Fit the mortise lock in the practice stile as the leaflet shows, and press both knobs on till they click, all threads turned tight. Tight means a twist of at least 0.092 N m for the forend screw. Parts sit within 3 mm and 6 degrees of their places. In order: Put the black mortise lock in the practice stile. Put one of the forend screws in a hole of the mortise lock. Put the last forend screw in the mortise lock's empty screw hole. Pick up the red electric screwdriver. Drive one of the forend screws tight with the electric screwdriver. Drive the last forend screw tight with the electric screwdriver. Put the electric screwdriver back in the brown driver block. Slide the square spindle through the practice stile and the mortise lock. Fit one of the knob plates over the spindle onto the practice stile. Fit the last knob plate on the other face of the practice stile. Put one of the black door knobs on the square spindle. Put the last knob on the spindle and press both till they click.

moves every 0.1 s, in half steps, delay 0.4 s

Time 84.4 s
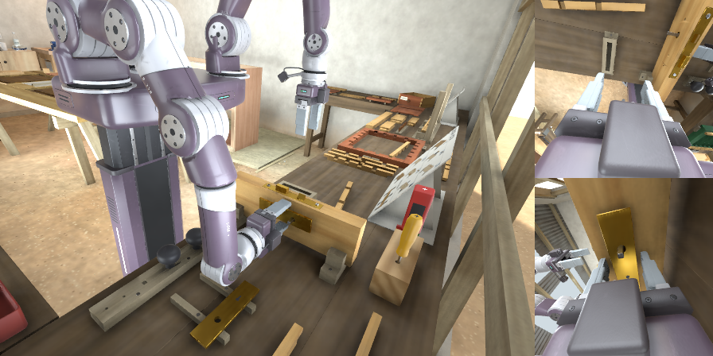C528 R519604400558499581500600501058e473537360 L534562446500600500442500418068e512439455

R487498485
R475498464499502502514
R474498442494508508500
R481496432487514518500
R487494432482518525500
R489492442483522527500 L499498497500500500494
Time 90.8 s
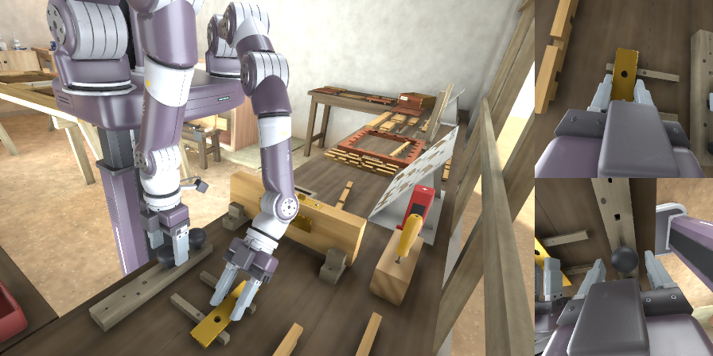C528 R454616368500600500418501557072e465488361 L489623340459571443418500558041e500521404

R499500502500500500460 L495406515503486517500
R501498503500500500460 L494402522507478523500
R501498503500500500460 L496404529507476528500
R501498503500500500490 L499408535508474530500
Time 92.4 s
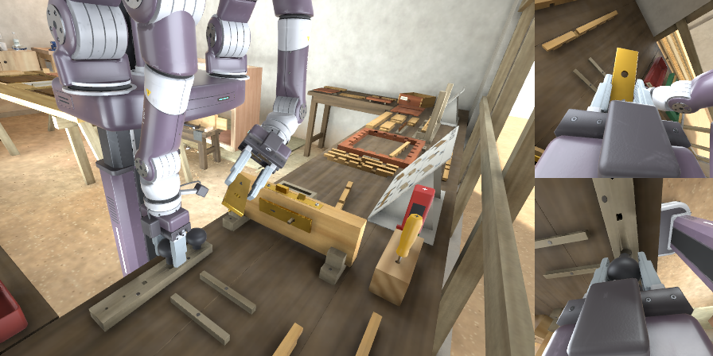C528 R455616368503600499417503555049e465491360 L493569367459551424417444507041e508472422

R571484489500478467500 L534488569494474528500e548520558
R569484494500476467500 L537496568493472530500
R569484499502476468500 L540504565491472529500
R566484500504476469500 L543510564491472529500
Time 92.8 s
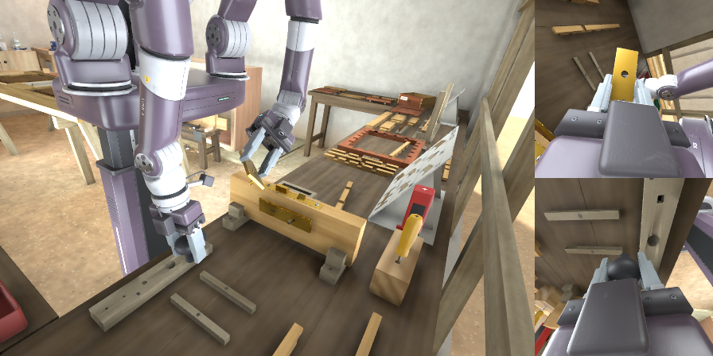C528 R469611364522598500412520544049e463486359 L499563381466541416431428493041e515471432

R563484503504476469500 L545516560489472528500
R560484508504476469500 L546522559487472527500
R557484511504474469500 L547528555487472527500
R551484513504474471500 L550536554487472527500
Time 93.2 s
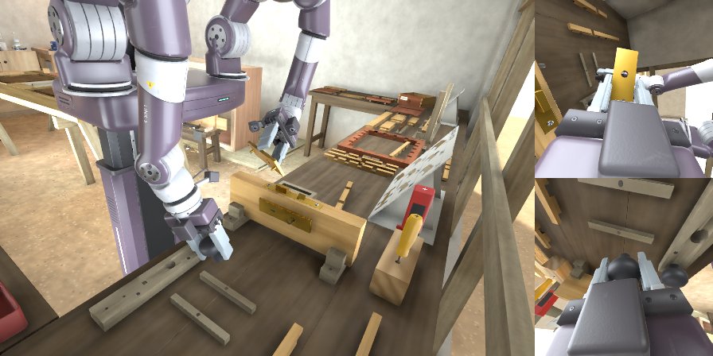C528 R483608363543590506413539529049e462486355 L507563395476530408449415486041e525476444

R549486514504474471500 L552544550486472525500
R545486517505474469500 L554552545486472525500
R541486517505474469500 L552558540485472524500
R536488517504474471500 L553564533485472524500
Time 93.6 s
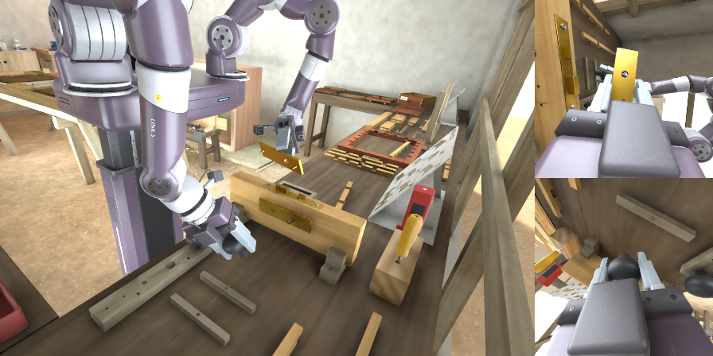C528 R496605364559579517419557515049e463489352 L517568406490519402470406485041e535488460

R534490518504474471500 L546560528485476522500
R530492521504474471500 L535548520488480516500
R528492522505474469500 L521532512493486510500
R523492522505474469500 L508514506
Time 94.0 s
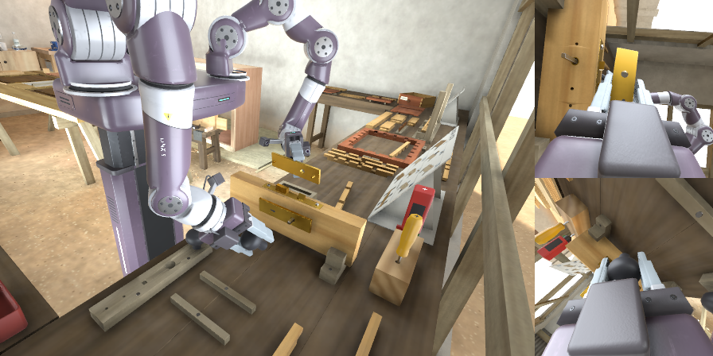C528 R505602367569565532431572503049e464494349 L528580415506507400489401492041e539506473

R518494519504474471500
R515496520506474472500
R512498521507476470500
R510500520507476470500
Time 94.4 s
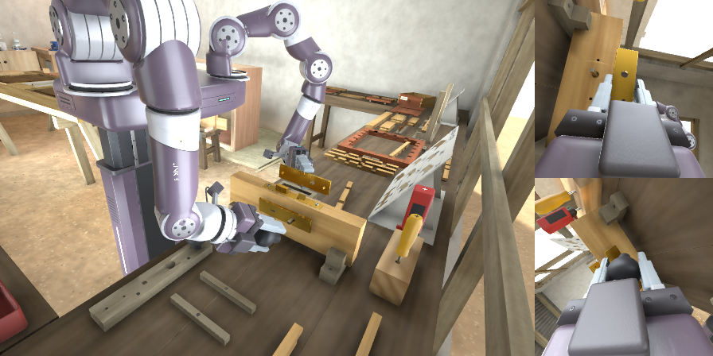C528 R512601372573549547448585494049e465502347 L535589419518501402500400498041e539520477

R506502520509476471500
R503506521509476471500
R502508521511478472500
R501508518513480473500
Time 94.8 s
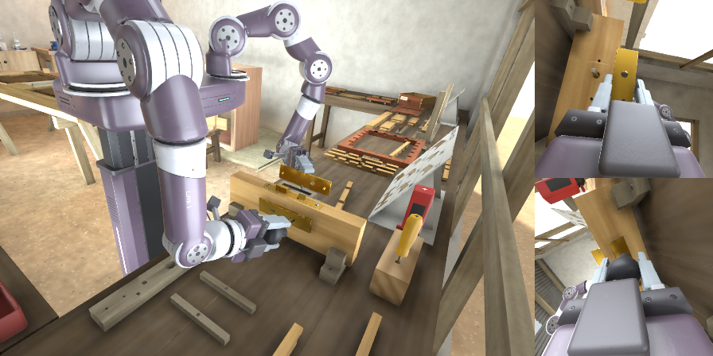C528 R516600376571531563468594490049e466512346 L535589419518502402500400498041e539521478

R498508514513482477500
R494508513510486483500e487562518
R496504509508492488500
hold
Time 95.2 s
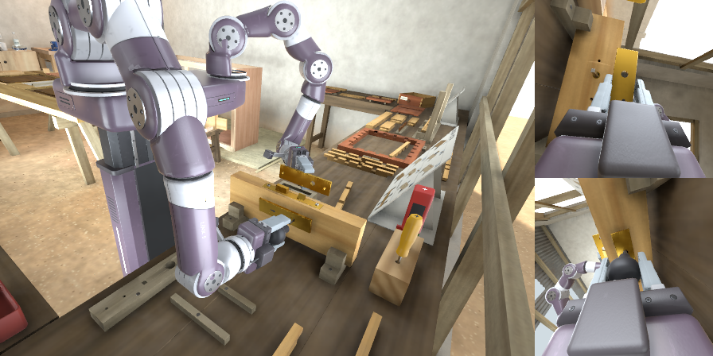C528 R517602380564512576489599493049e467526347 L535589419518502402500400498041e539521478

R497498501
hold
hold
hold
